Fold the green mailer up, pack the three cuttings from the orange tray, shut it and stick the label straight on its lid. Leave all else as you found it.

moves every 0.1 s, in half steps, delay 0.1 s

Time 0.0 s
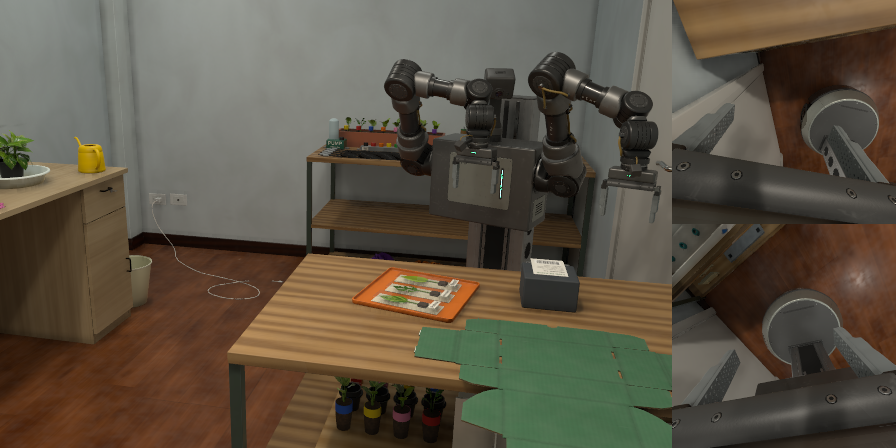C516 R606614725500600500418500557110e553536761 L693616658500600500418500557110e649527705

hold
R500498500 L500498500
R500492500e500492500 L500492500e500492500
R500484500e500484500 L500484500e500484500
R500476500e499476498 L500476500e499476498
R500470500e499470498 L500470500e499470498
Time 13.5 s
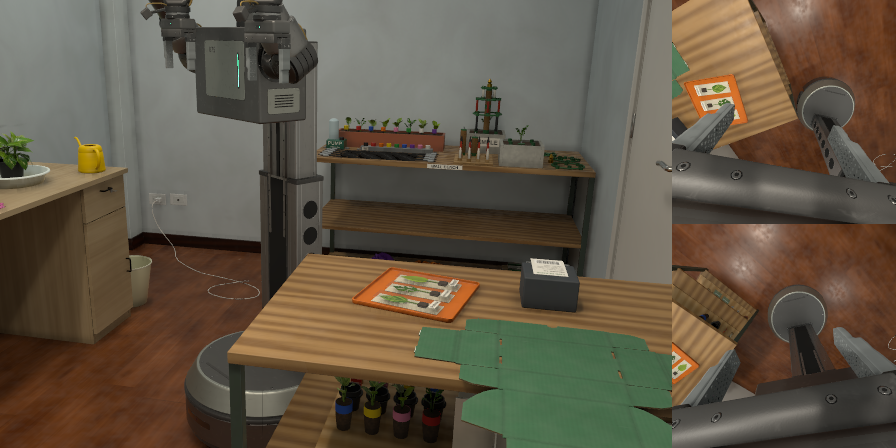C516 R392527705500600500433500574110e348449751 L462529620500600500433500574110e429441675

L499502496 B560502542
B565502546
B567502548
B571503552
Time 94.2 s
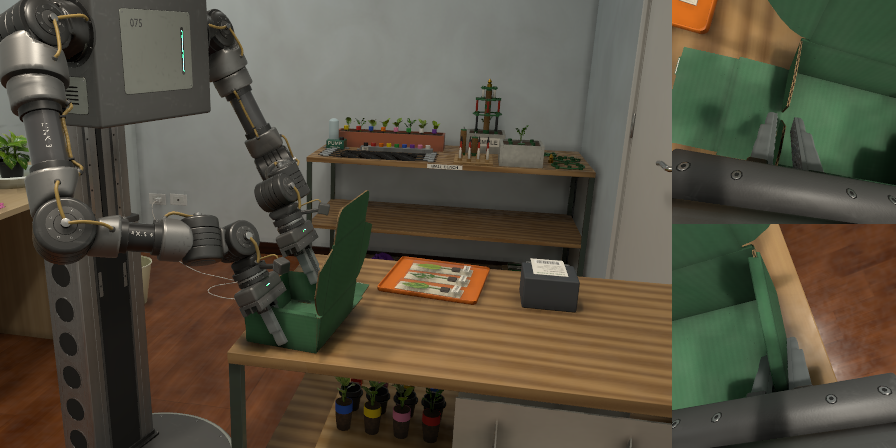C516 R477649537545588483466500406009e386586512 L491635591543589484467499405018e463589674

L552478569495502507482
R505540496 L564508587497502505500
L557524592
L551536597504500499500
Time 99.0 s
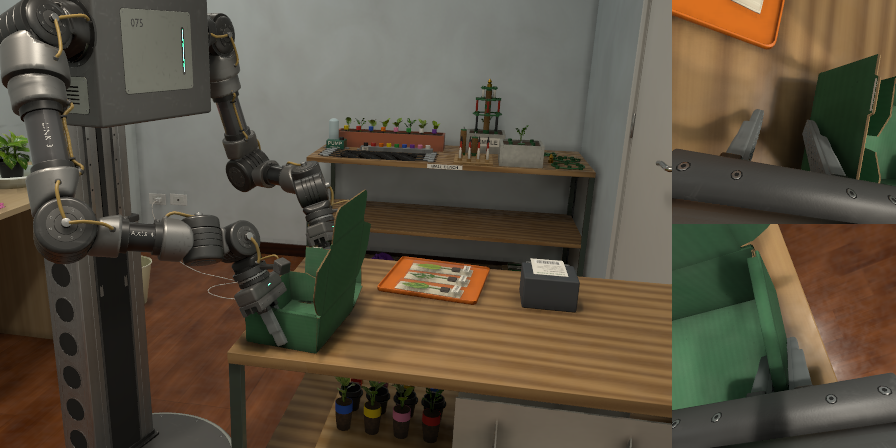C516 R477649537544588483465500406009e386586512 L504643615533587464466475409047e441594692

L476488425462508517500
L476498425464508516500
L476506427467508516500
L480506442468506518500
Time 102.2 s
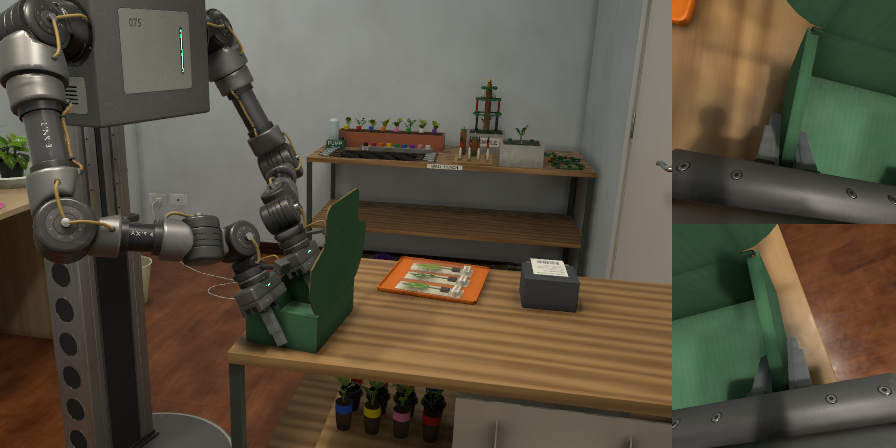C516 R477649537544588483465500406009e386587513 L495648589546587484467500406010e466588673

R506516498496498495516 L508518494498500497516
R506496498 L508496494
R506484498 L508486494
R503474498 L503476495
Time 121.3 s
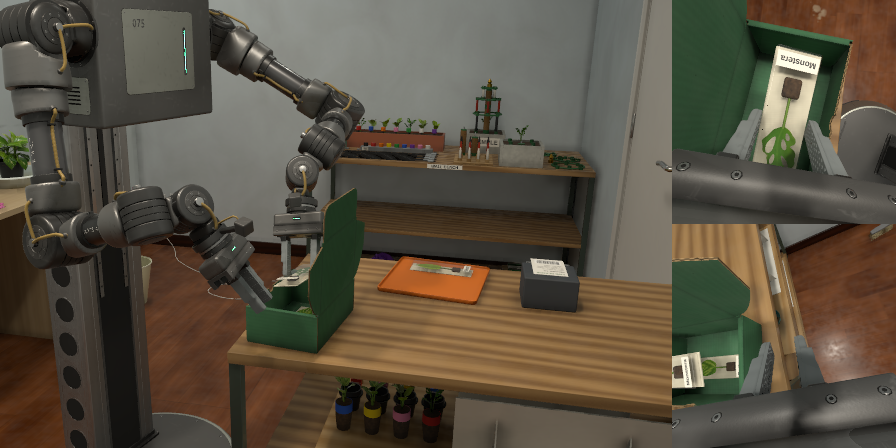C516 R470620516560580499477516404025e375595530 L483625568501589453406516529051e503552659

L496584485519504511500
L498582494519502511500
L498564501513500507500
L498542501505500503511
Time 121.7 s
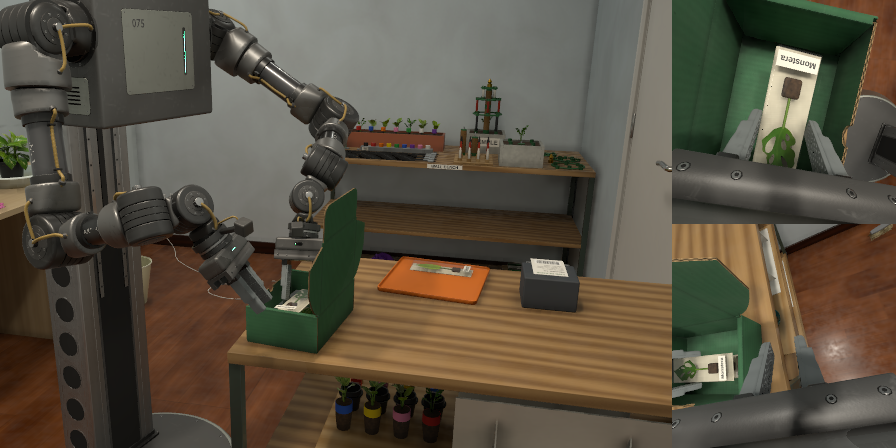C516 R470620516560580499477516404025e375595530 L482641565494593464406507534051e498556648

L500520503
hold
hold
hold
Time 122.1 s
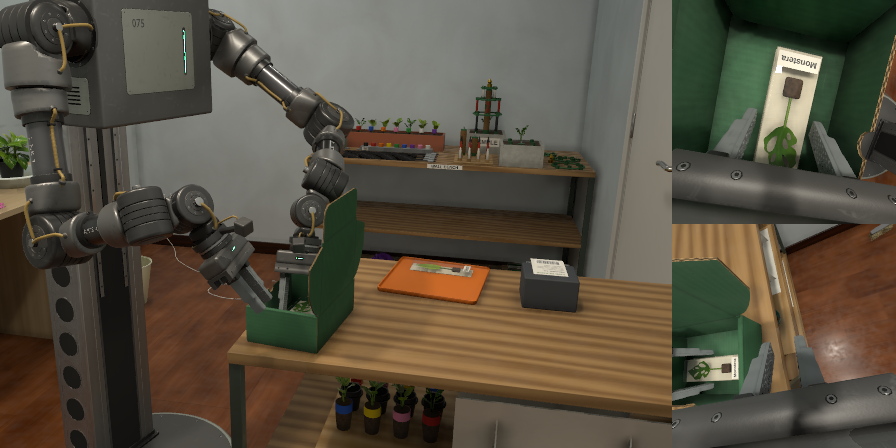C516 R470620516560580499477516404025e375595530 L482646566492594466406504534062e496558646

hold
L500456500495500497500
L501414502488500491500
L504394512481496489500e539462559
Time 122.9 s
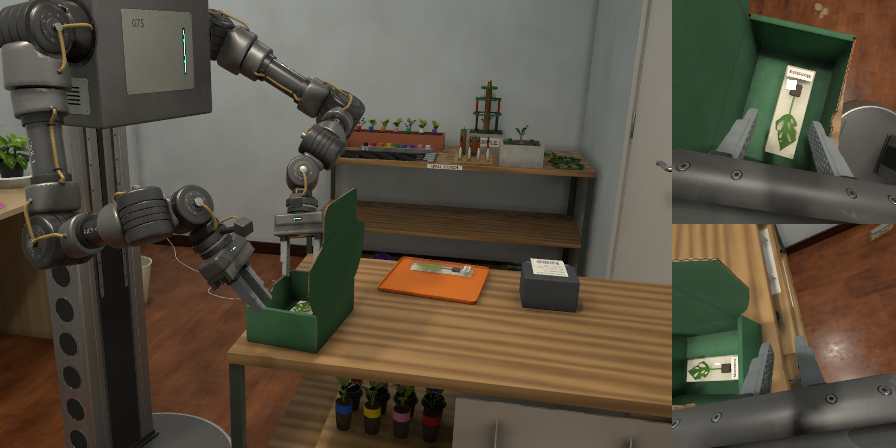C516 R470620516560580499477516404025e375595530 L483626570501589454405516528059e504551662

L538504613497464505497
L536504611497464505500
L536504611498464504497
L535506612498464504500e475482611
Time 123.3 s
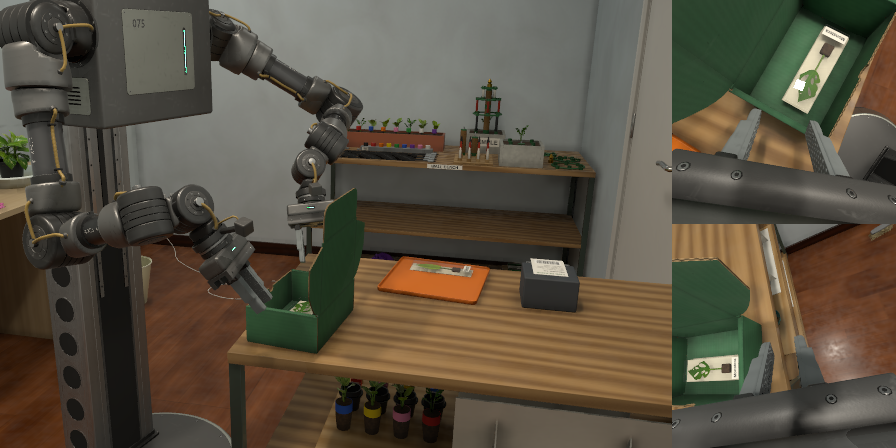C516 R470620516560580499477516404025e375595530 L492625595512587453401514500053e502551687

L539504612497464502497e473474608
L547504605495464504500
L557504598494464502497
L574502584493462501500
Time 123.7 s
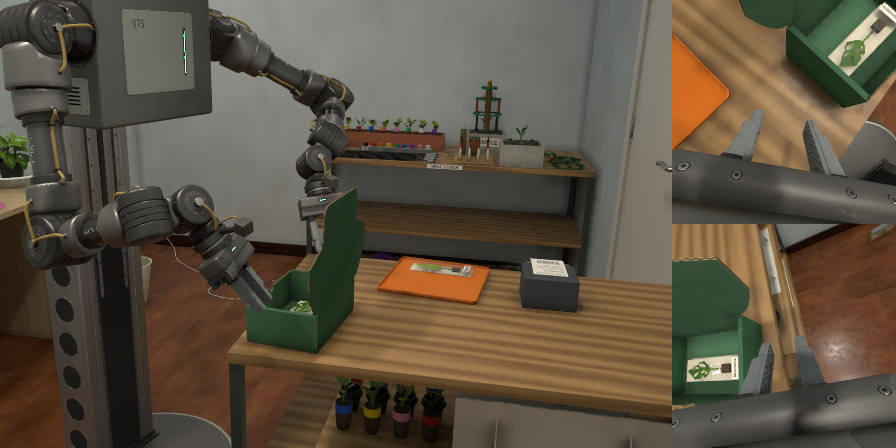C516 R470620516560580499477516404025e375595530 L500626618522587455404511474047e497547710

L590500569493462498497
L603500557493462498500
L605500550493464498497
L607500548490464497500e499484511
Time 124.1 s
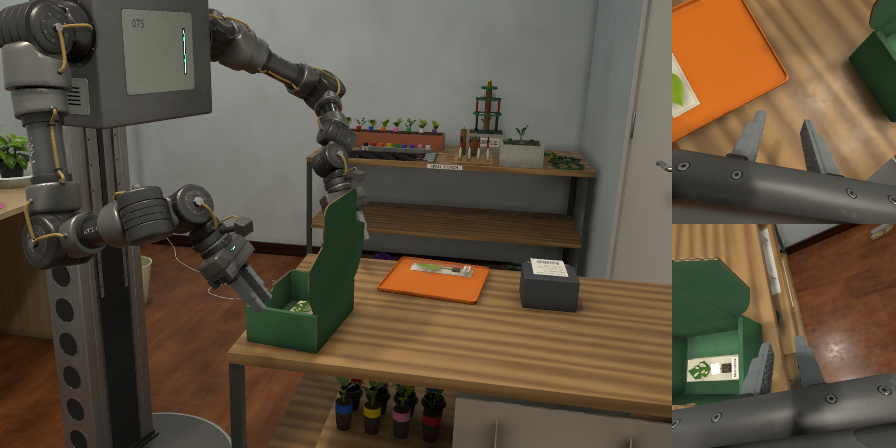C516 R470620516560580499477516404025e375595530 L518627633534584459415509448041e492542721

L605500550490464497497
L605498550492464496500
L604498548492464496497
L604500548492464496500
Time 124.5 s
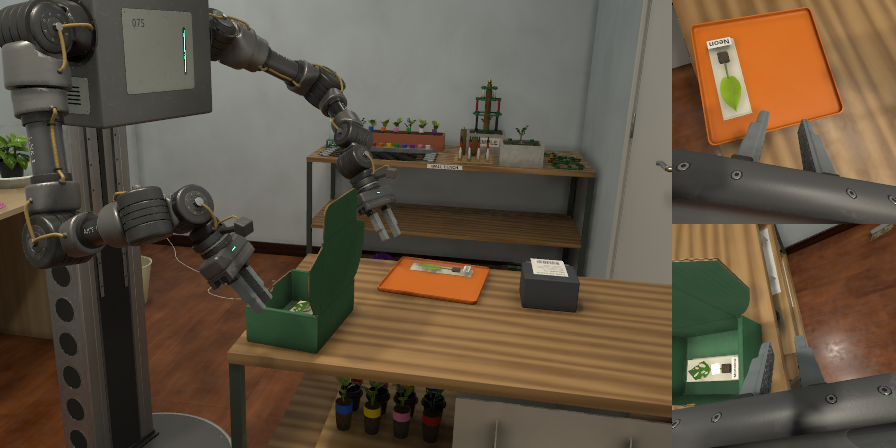C516 R470620516560580499477516404025e375595530 L538627642544582463429507430035e492540723

L605500550492464496497
L605500550492464496500
L601504548492466496497e516508472
L591522545493472498500
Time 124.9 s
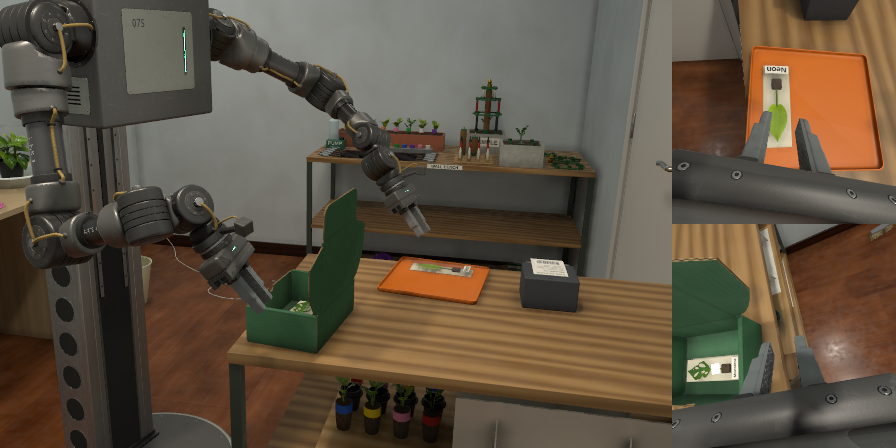C516 R470620516560580499477516404025e375595530 L562627654556578472452503412029e493541720

L577542544496480498497
L558564538499488498500
L540570532502496499497
L520550520502500499500
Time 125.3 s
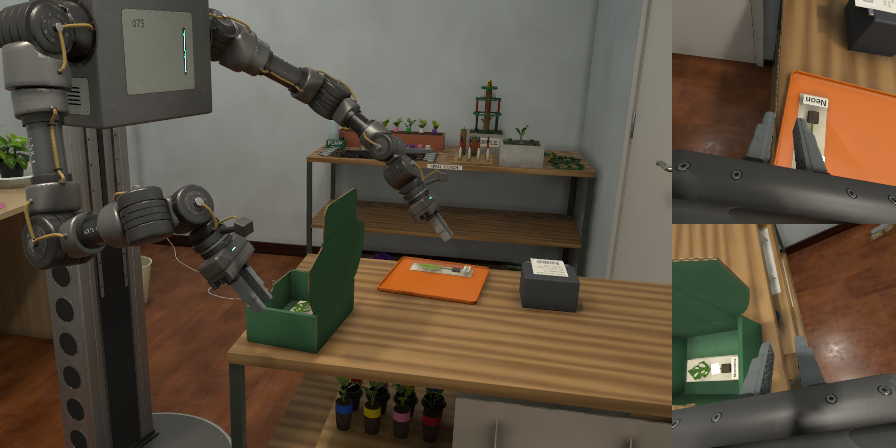C516 R470620516560580499477516404025e375595530 L579635663561576478467500406023e496547711

L505518506500500500497
L497502500500500500500
L499500498500500500497
hold
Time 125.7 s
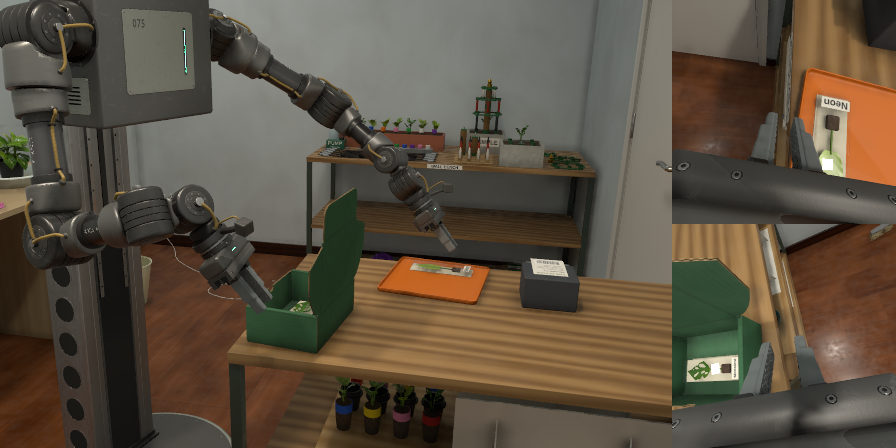C516 R470620516560580499477516404025e375595530 L582641665561577478467500406017e496550707

L499500498500500500497
hold
L498500501500500500497
hold
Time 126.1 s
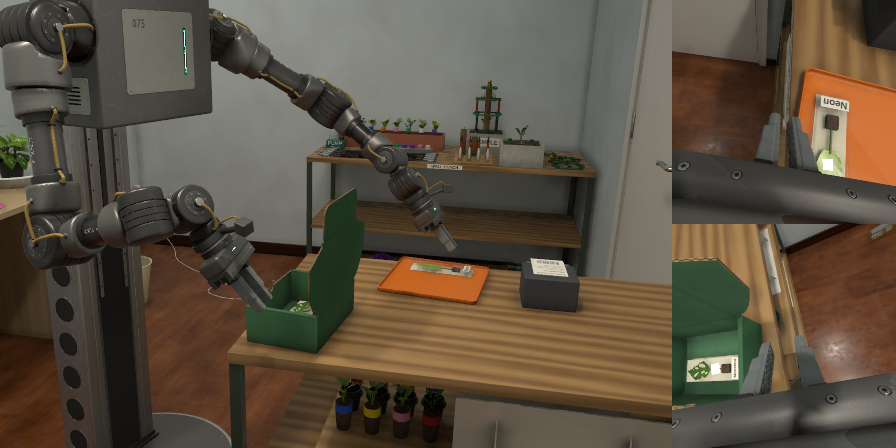C516 R470620516560580499477516404025e375595530 L582641665561577478467500406011e496551707

L500500500500500500497
hold
hold
L509510495
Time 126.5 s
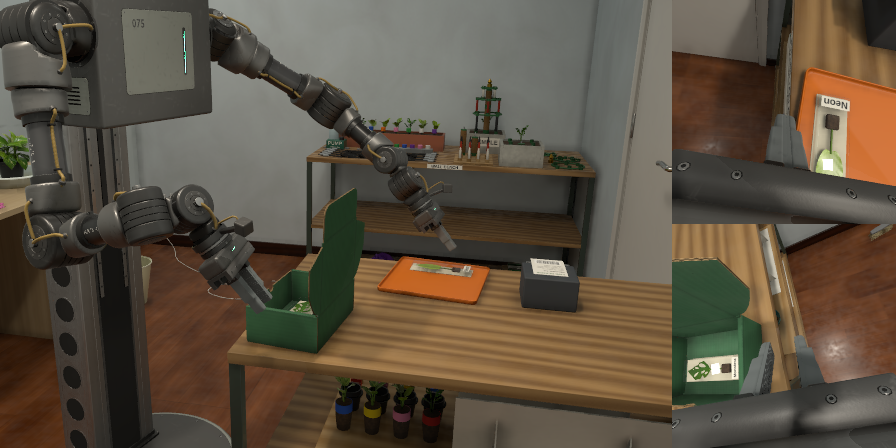C516 R470620516560580499477516404025e375595530 L582641665561577478467500406000e496551706

L522528493
L530540487500502500500
L532540485
L518528481502500499500
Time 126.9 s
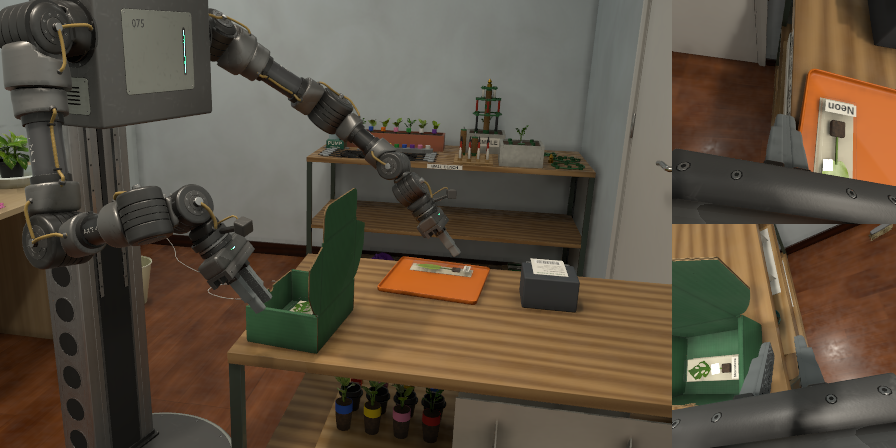C516 R470620516560580499477516404025e375595530 L586646664560577478466500406000e497554698

L500512474
L485500468
L478498459
L476498453
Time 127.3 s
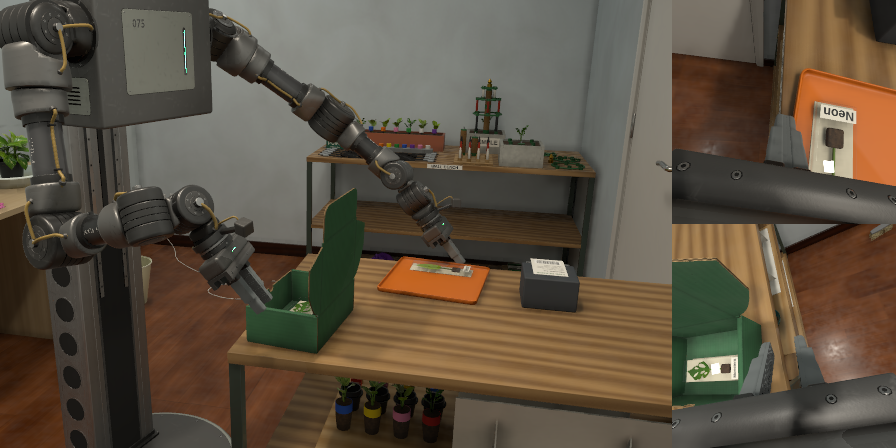C516 R470620516560580499477516404025e375595530 L587650659561576478466500406000e497558690

L476500450e501498502
L475500451
L476500453
L476500453
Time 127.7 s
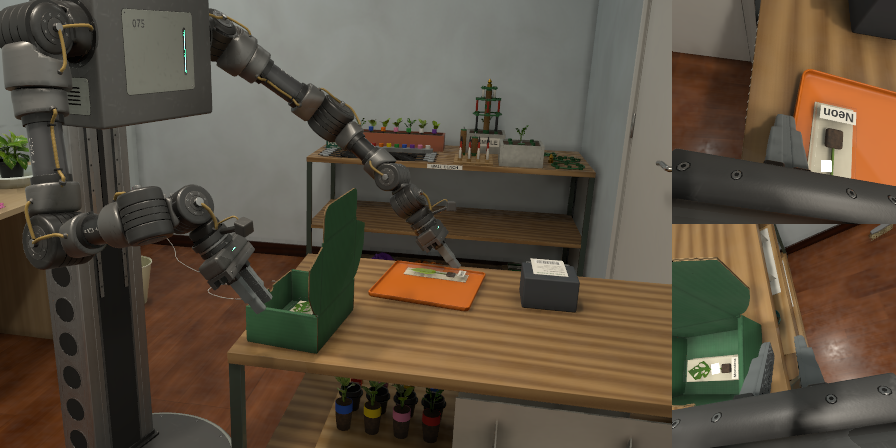C516 R470620516560580499477516404025e375595530 L582649649561576479466501406000e497558691

L476500453
L475500451
L475500451
L482500464
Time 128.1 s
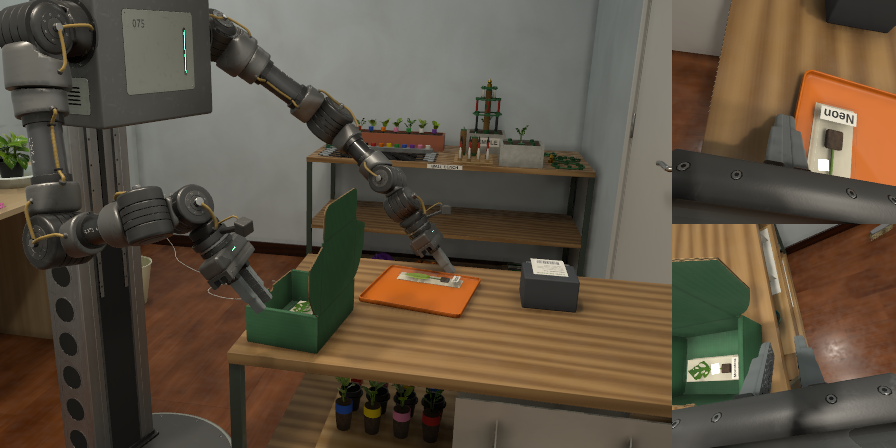C516 R470620516560580499477516404025e375595530 L577649639561576479466501406000e497559689

L490500485
L494484502
L490460513500500500540e508472542
L475440510501502504540
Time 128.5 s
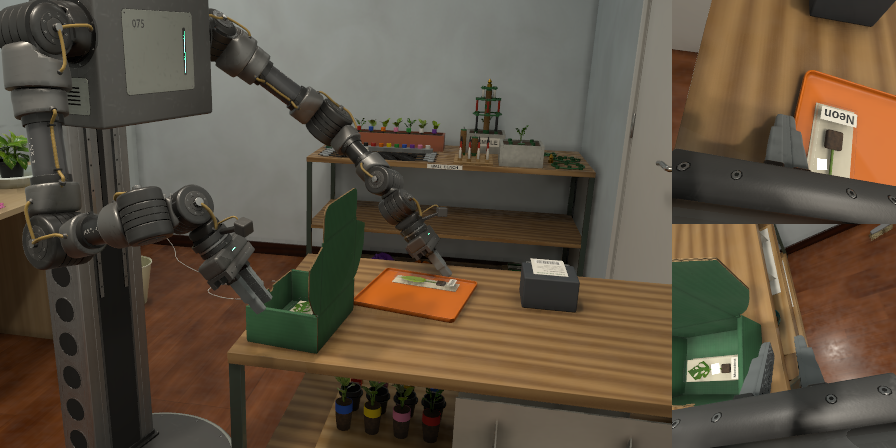C516 R470620516560580499477516404025e375595530 L574649634561576479466501406000e496560689

L452436494502502509540
L440452476505504516540
L438476467510506525531
L439494464513506533500
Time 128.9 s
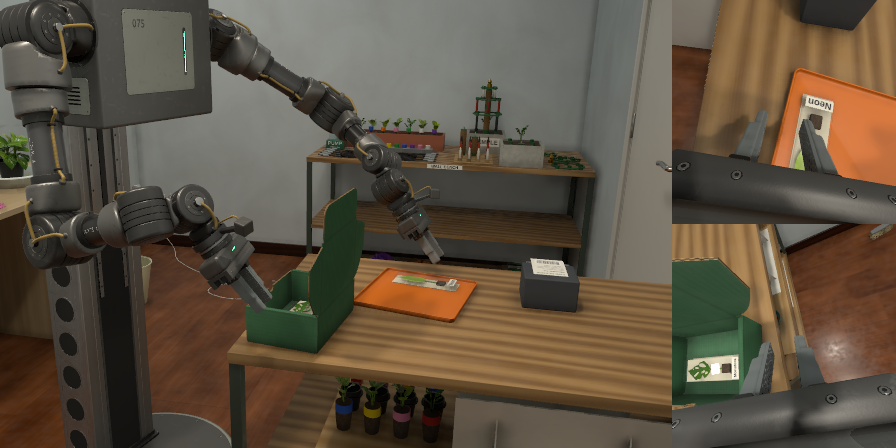C516 R470620516560580499477516404025e375595530 L566637634556580479465500406045e498552699

L440502463514506534500
L455502472511504527500
L477500487
L493500501504502505500
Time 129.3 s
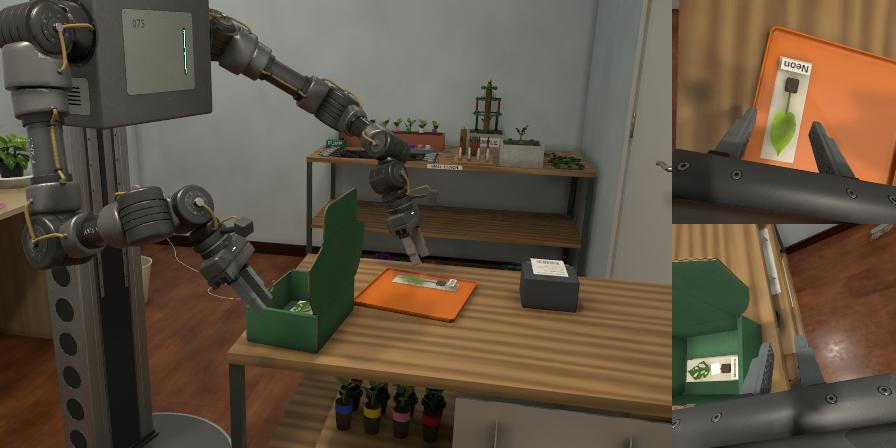C516 R470620516560580499477516404025e375595530 L554636627538591484461500408062e501551691

hold
hold
L500504497
L508522491500496503500
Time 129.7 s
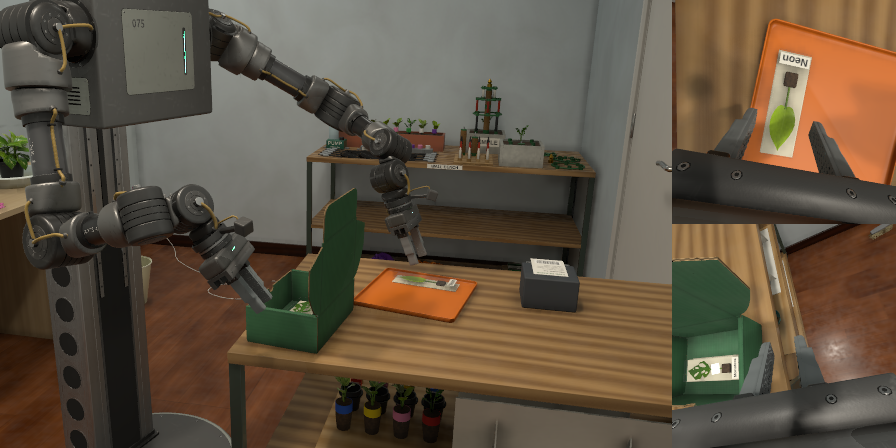C516 R470620516560580499477516404025e375595530 L553636627536592486460501408062e502551690

L513542487501494507500
L516550488501496507500e502512448
L515548490501498504500
L513538495501500502500
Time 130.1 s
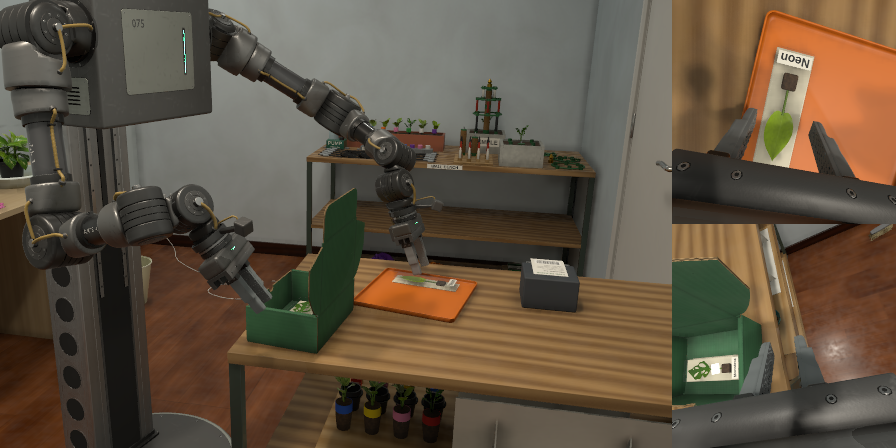C516 R470620516560580499477516404025e375595530 L556643625532594487463500407062e502553683

L509530498
L506514498
hold
hold
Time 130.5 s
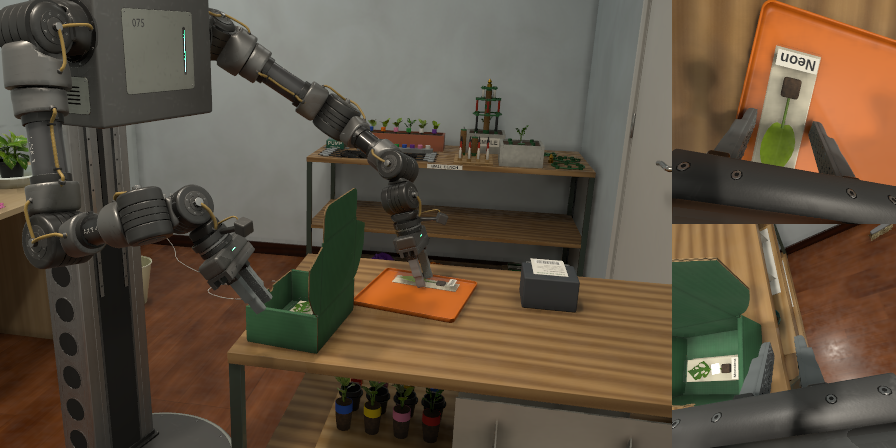C516 R470620516560580499477516404025e375595530 L558650625532594487463500407062e501555677

L500500500500500500497
hold
hold
L500500500500500500497
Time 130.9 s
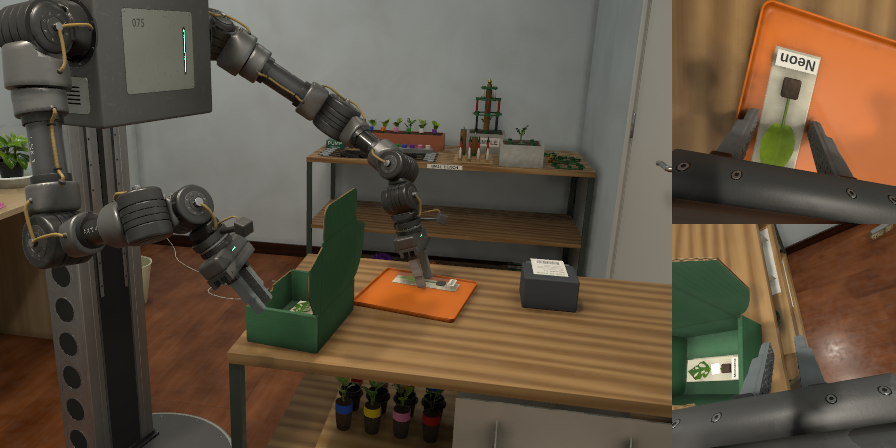C516 R470620516560580499477516404025e375595530 L558650624532594487463500407059e501555677

hold
L500500500500500500497
hold
L500500500500500500497
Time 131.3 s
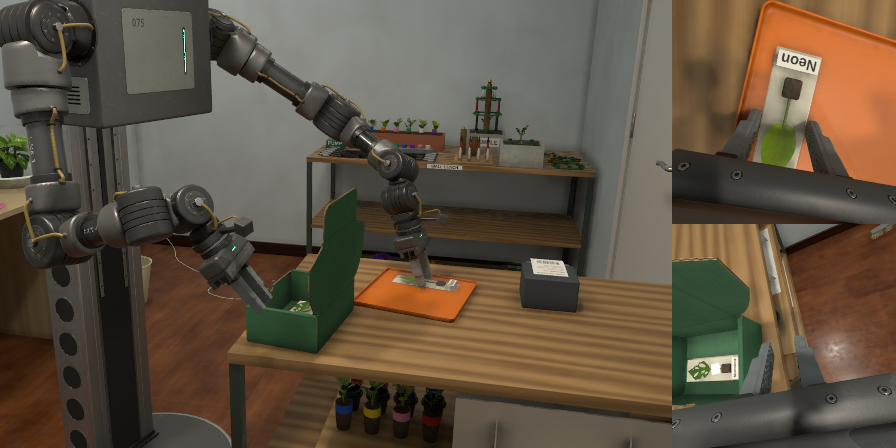C516 R470620516560580499477516404025e375595530 L558650624532594487463500407052e501555677

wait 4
L500482500
L500460500
L502426499499500496500
L496406501497502492500
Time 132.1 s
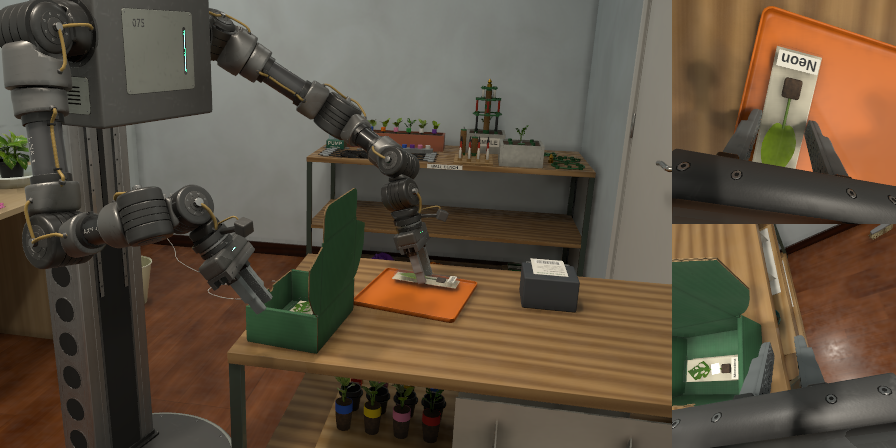C516 R470620516560580499477516404025e375595530 L558646624532594487463500407051e502554679

L478404502497508490500e509462567
L454420503498516491500
L427452501499526493500
L407484502501534494500
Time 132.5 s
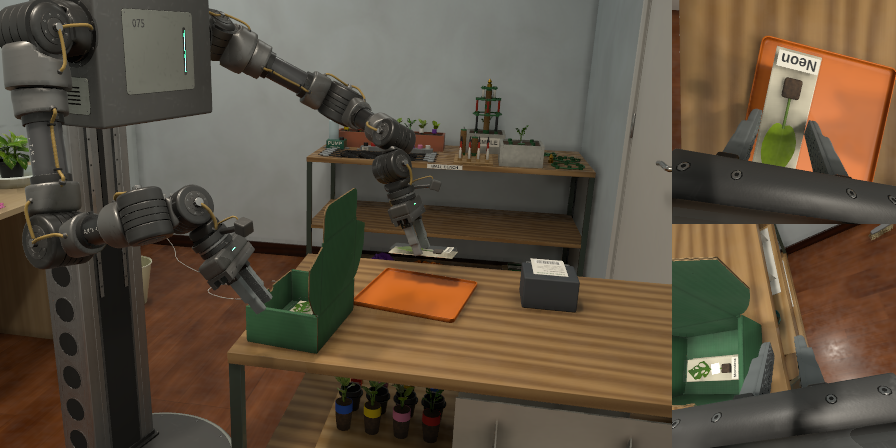C516 R470620516560580499478516404025e375595530 L554628624537591484458501409051e504547691

L393500503502538496500
L394502502502540496500
L394502502502540496500
L396500500503538498500e484500538
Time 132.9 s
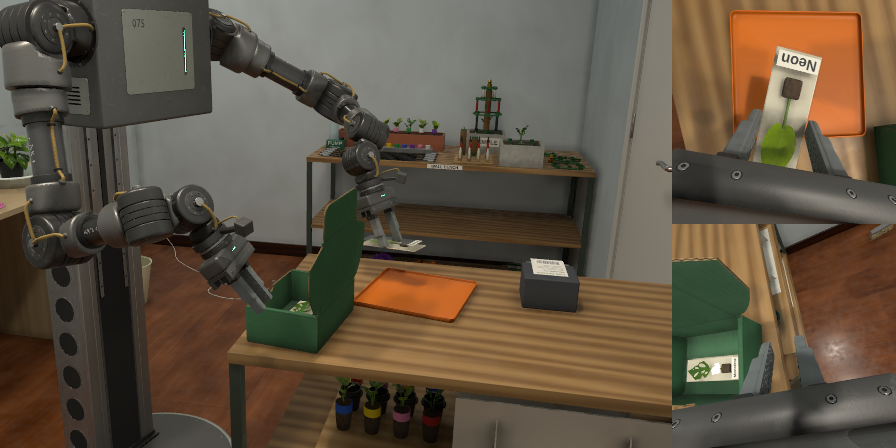C516 R470620516560580499477516404025e375595530 L536625625536590476439504421051e499547703

L396500500503538498500e486498531
L401500494500538497500
L410502479500538497500
L425500462502538496500
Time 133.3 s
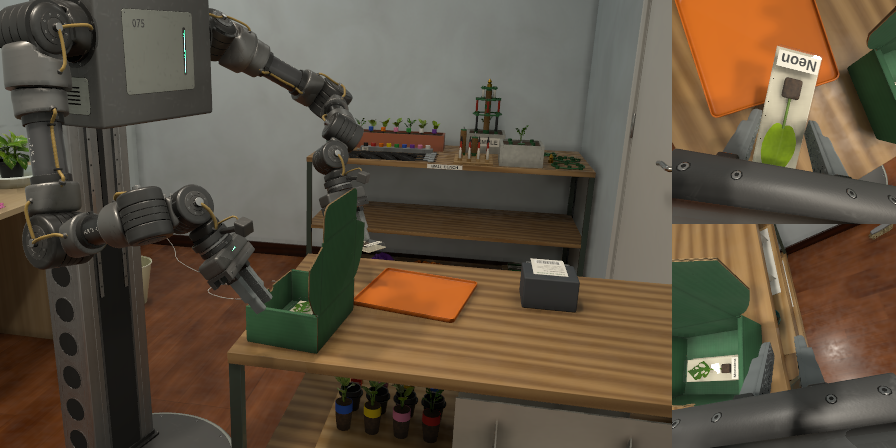C516 R470620516560580499477516404025e375595530 L512625625530590467418507444051e496548710

L442500439502538496500
L455500421500538497500
L463500407500538497500
L466500402499538496500e522516414
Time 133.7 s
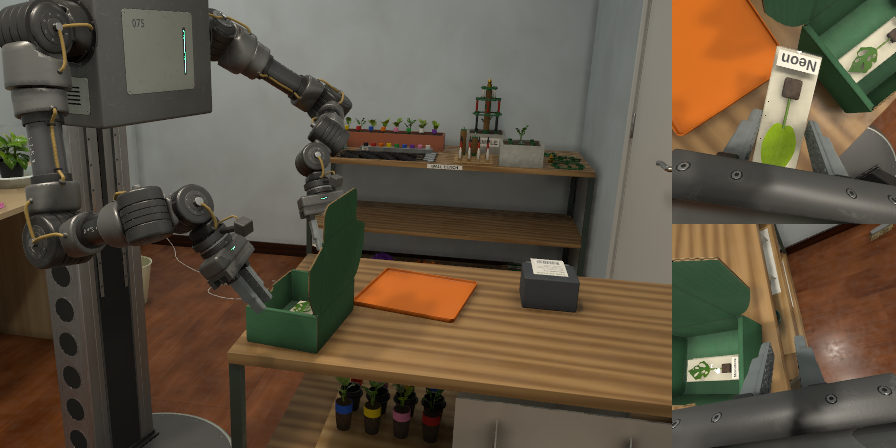C516 R470620516560580499477516404025e375595530 L499625613523589461406510468051e497552703

L467498399499538496500
L468498401500538497500
L468498401500538497500
L466500402499538496500
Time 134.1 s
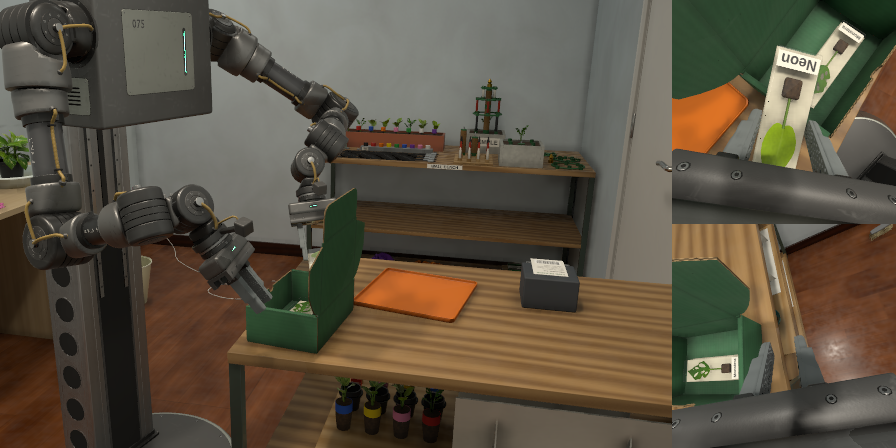C516 R470620516560580499477516404025e375596530 L492625593514589456401513495051e500555684

L466500402499538496500
L470498409499536496500
L479498440500524497500
Le501492476
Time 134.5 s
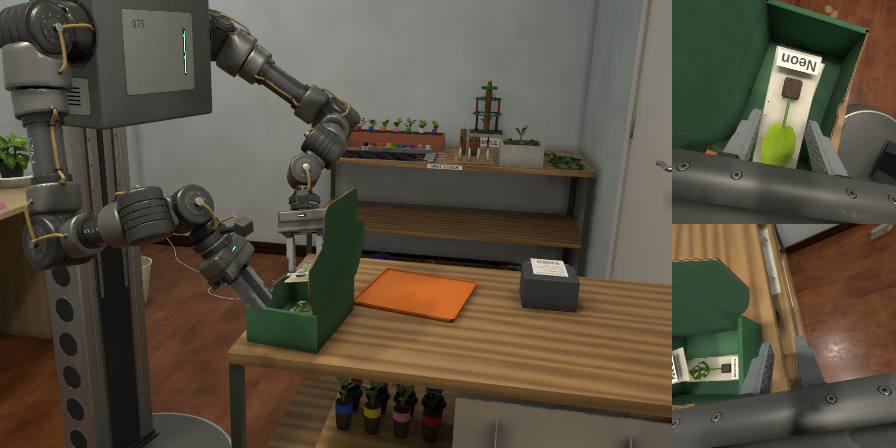C516 R470620516560580499477516404025e375596530 L486625575505588453403515519051e501557665

L500498500
hold
hold
hold
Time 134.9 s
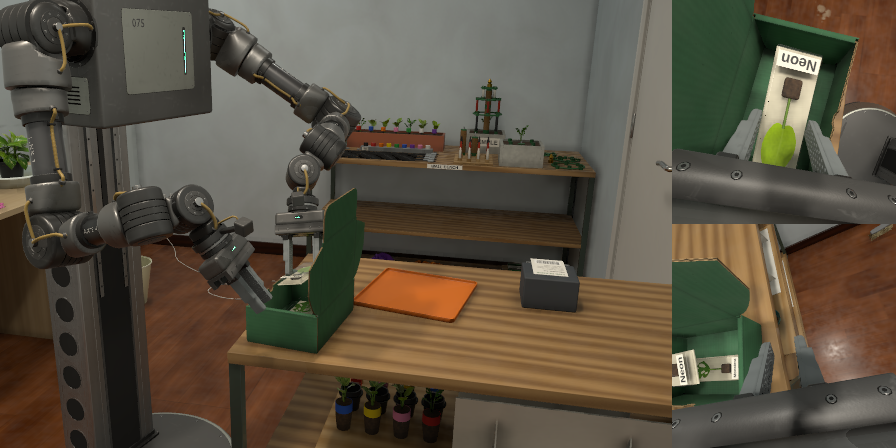C516 R470620516560580499477516404025e375595530 L484625570502589454405516526051e501556662

L494522479505508503500
L487546464512514506500
L489566470519510511500
L496572488521504511500
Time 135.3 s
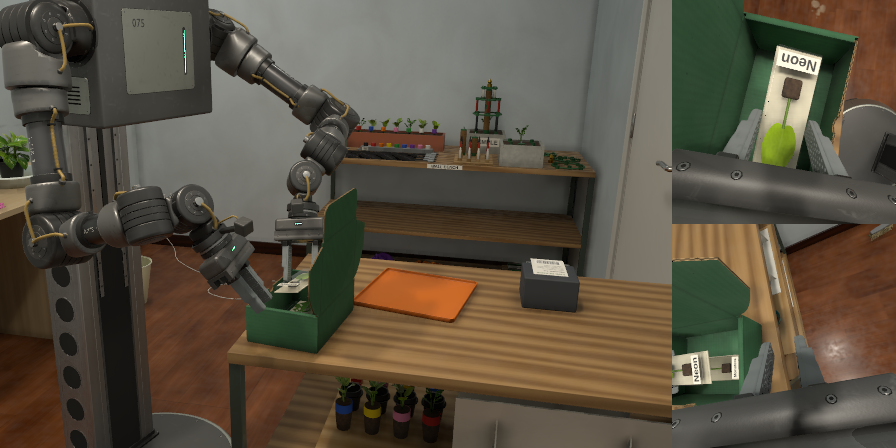C516 R470620516560580499477516404025e375595530 L483630566498590457406513531051e499557656

L499560498513500507500
L500542503505500503511
L500520503
hold
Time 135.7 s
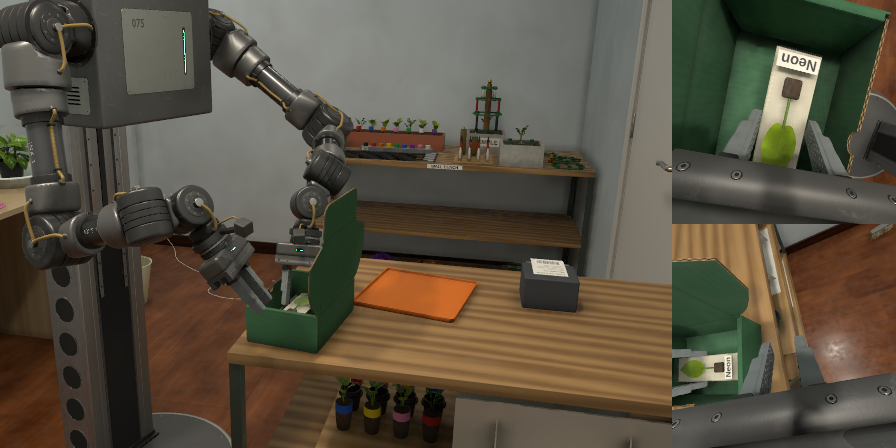C516 R470620516560580499477516404025e375595530 L482642565492594466406504533054e495560647

hold
L500494500499500498500
L500466500495500497500
L501434502491500495500
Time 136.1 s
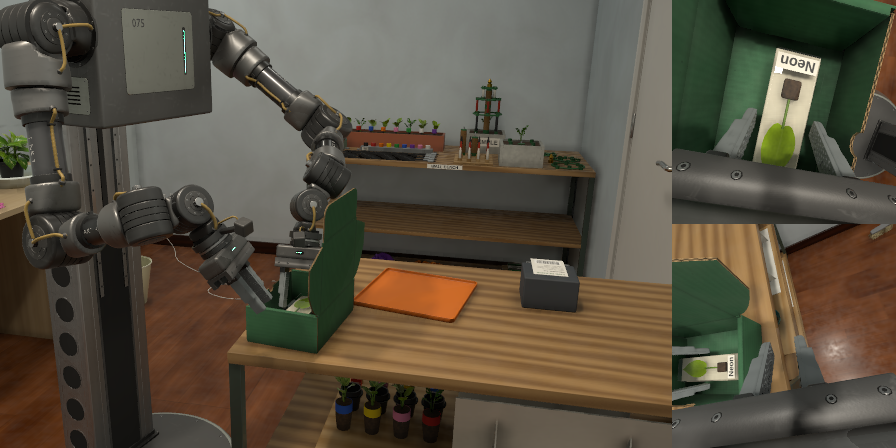C516 R470620516560580499477516404025e375595530 L482643565492594466406504533062e495560647

L501414502484500490500e530472538
L501416502479500486500
L500446500483500491500
L500478500
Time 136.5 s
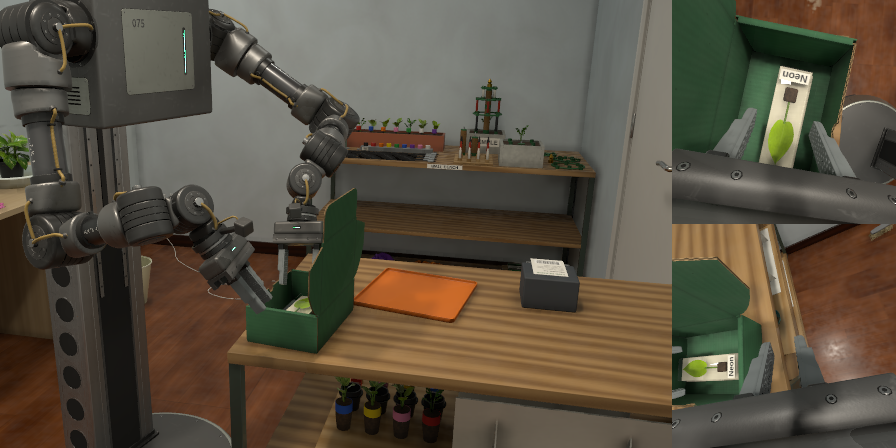C516 R470620516560580499478516404025e375595530 L482627565499590456407514532062e500555655

hold
hold
hold
hold
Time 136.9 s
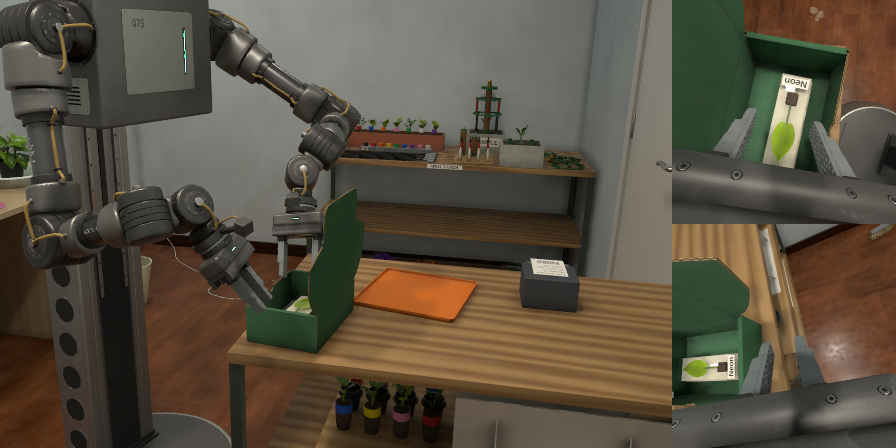C516 R470620516560580499477516404025e375595530 L482625565500588453407517532062e501555657

R500494500 L498496501
R500482500e496482498 L500484500e500482500
R500466500e494464499 L500466500e500464500
R498452501e499452498 L500452500e500452500
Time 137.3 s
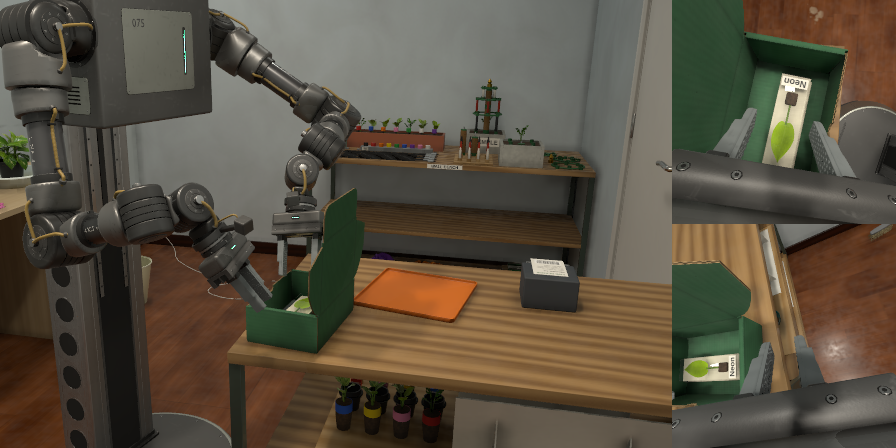C516 R470619516560580499477516404025e375594530 L482623565500588453407517532062e501554657

R498446501e505452496 L498446501e502452499
R500446500e505454496 L500446500e502452499
R500458500e498456501 L500458500e500456500
R500472500e492464506 L500474500e497466500
